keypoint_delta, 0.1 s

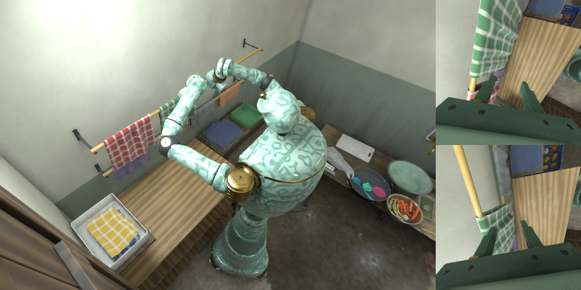R -15 779 1045, -36 90 26, 73 44 -52, 51. L -139 780 889, -35 90 25, 74 43 -52, 53. Base. Camera 2275, 3 76 65, 100 -4 0

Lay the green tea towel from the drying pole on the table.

R471477494505501507501501502 L462478496501501501505501506
